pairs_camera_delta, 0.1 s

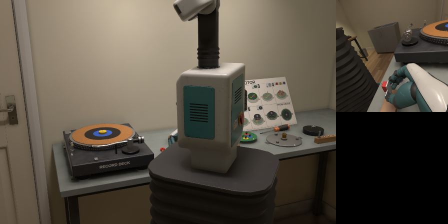R 62 182 1675, 27 82 -51, -94 11 -33, 13, tips 15 33 125, 24 60 126, 6 61 126, -10 41 58, -21 41 52. Base. Camera 716, -1 -96 -29

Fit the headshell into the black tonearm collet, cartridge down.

position x=-4 y=-21 z=+4 rotation rx=+2.4 ry=+0.3 rz=-0.9 grip=-13 thumb thumb_x=+1 thumb_y=+8 thumb_z=-2 index index_x=-1 index_y=-4 index_z=-1 middle middle_x=+0 middle_y=-4 middle_z=-2 ring ring_x=+0 ring_y=+0 ring_z=+0 little little_x=+0 little_y=+0 little_z=+0
